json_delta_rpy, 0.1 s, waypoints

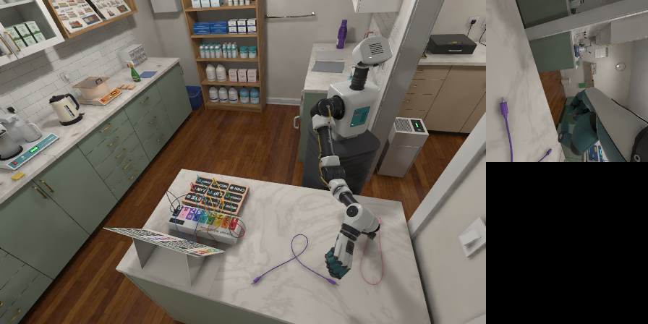R 651 -467 1021, -7 -67 -74, 95 -27 15, 5, tips 18 32 106, 18 62 108, 7 43 74, -10 40 66, -21 39 60. Base. Camera 939 -769 1898, -73 12 -68, 24 97 -9

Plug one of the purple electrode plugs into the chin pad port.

{"arm": {"position": {"x": 2.0, "y": 4.4, "z": -26.6}, "rotation": {"roll": 15.0, "pitch": -7.6, "yaw": -10.3}, "thumb": {"thumb_x": -0.1, "thumb_y": -0.8, "thumb_z": -0.1}, "index": {"index_x": 0.0, "index_y": -0.3, "index_z": -0.1}, "middle": {"middle_x": 0.0, "middle_y": 0.1, "middle_z": 0.2}, "ring": {"ring_x": -0.1, "ring_y": 0.0, "ring_z": -0.5}, "little": {"little_x": 0.2, "little_y": 0.0, "little_z": 0.1}}, "base": {"forward": 0.1, "left": 0.2, "turn_left": 0.1}}
